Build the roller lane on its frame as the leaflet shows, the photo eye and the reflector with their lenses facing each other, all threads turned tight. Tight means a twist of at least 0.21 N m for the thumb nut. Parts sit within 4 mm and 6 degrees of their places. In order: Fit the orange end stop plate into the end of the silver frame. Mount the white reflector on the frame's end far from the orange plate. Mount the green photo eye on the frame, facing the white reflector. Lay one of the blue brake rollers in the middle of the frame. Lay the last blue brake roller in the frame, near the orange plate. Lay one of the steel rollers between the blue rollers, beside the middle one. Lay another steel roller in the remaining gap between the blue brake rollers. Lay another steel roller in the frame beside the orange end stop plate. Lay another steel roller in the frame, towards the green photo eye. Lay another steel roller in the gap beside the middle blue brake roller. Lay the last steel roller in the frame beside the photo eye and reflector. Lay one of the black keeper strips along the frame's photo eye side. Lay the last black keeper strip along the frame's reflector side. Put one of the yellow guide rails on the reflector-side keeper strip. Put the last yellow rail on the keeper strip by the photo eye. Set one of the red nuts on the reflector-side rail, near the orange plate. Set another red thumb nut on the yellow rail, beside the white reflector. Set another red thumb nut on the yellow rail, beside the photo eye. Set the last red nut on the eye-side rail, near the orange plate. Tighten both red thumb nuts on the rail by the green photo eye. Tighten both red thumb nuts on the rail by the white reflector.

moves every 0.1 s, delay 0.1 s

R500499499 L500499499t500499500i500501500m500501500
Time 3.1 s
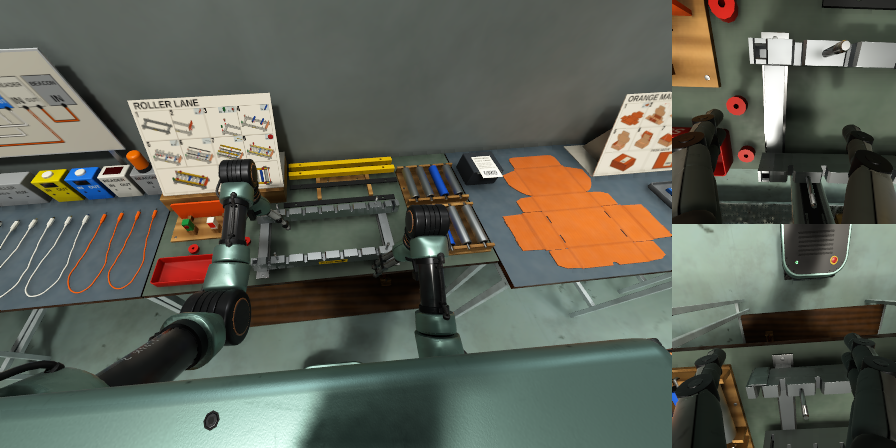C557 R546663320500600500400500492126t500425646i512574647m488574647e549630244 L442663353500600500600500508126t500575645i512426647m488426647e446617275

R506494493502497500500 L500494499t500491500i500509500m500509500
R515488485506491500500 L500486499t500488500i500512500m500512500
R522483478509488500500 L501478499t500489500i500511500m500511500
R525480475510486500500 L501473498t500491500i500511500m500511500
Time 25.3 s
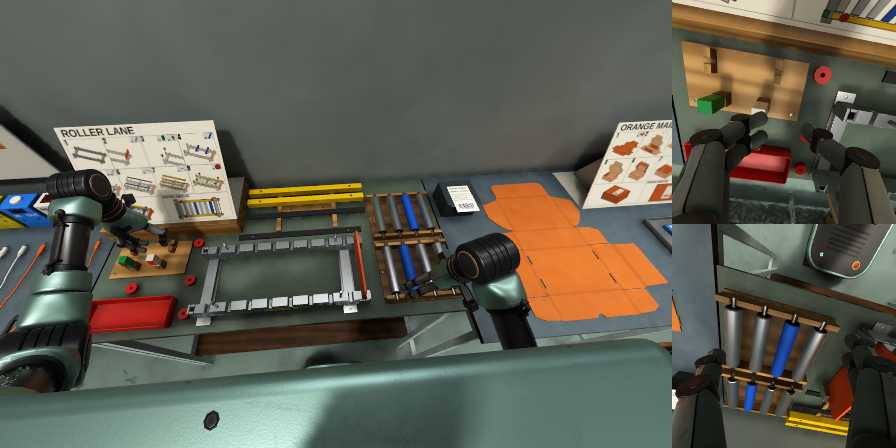C557 R561651306498598521408507462126t500425646i512574647m488574647e586625225 L368653332500600500598500518036t500527645i512474646m488474647e388606256

L483518488500504500500
L493517494
L500510498500501501500
L502504499
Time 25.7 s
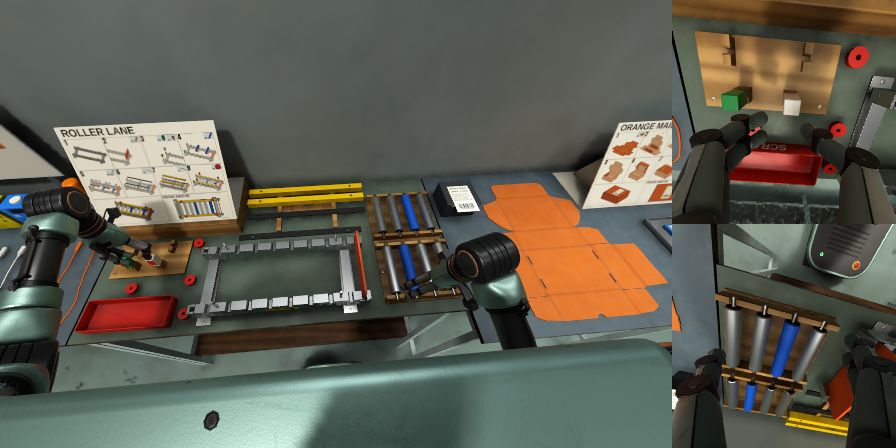C557 R561651306499598521408507462126t500425646i512574647m488574647e586625225 L359659326501600500599499511036t500527645i512474646m488474647e384604250

hold
hold
hold
hold
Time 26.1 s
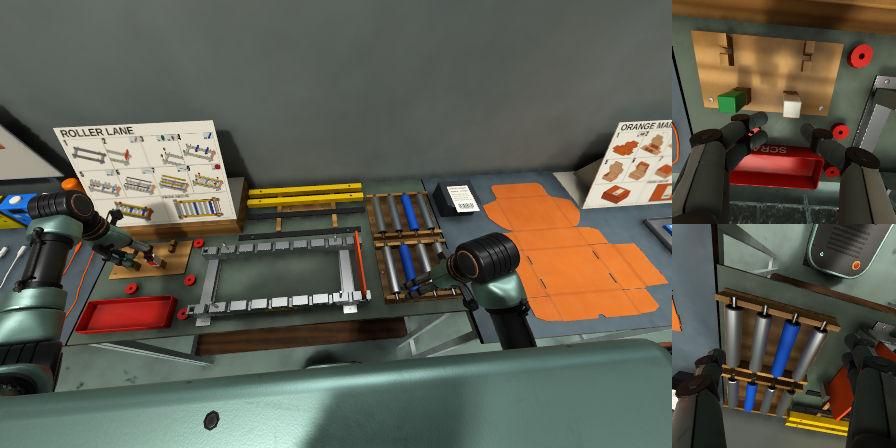C557 R561651306498598521408507462126t500425646i512574647m488574647e586625225 L359660326500600500599500511036t500527645i512474646m488474647e384604250

hold
L501498500
hold
hold
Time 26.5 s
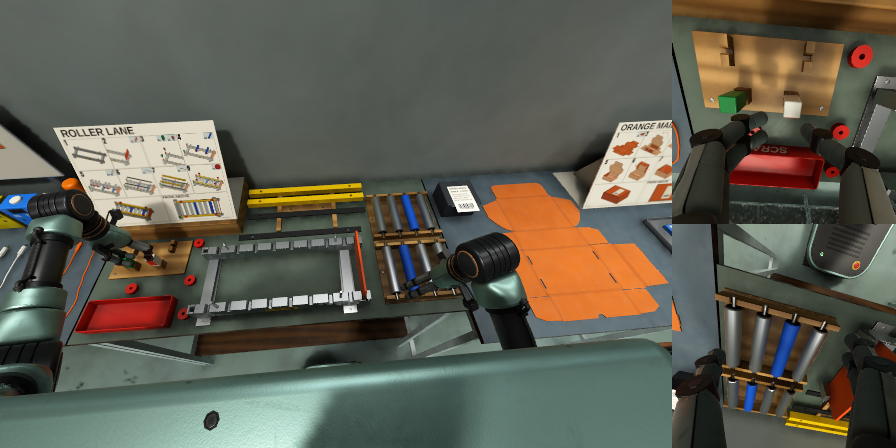C557 R561651306499598521408507462126t500425646i512574647m488574647e586625225 L359660326500600500599500511036t500527645i512474646m488474647e384604250

L501499499
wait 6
L504502504500499500500
L506507509500498500500
L506511510500498499500
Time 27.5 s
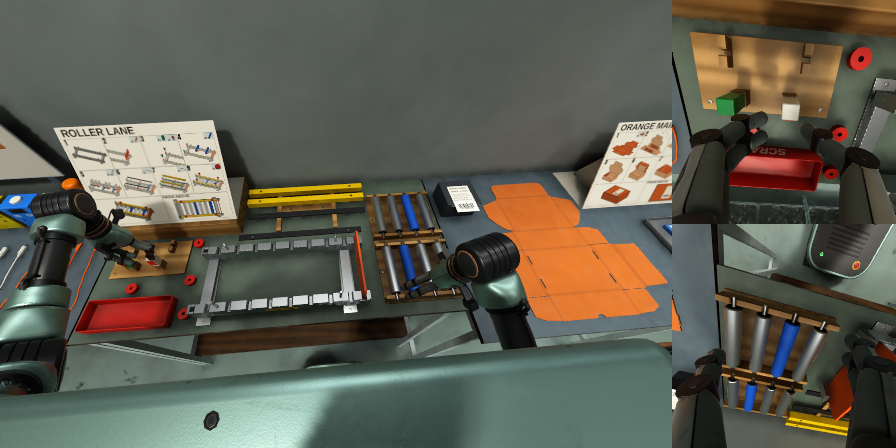C557 R561651306499598521408507462126t500425646i512574647m488574647e586625225 L360661327500600500599500512036t500527645i512474646m488474647e385605251

L504513507
L502514503
L501513499501500501500
L501507498
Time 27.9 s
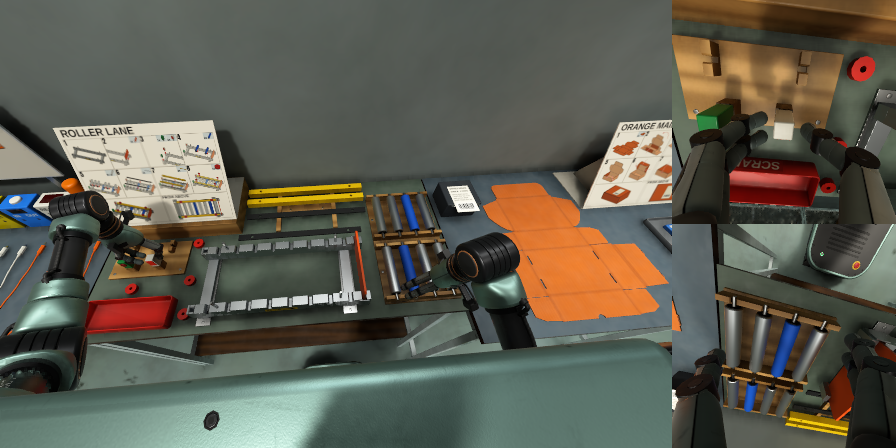C557 R561651306499598521408507462126t500425646i512574647m488574647e586625225 L361667330501600500599499513036t500527645i512474646m488474647e388607255

hold
L501499499
hold
Lt500496500i500504500m500504500
Lt500495500i500505500m500505500
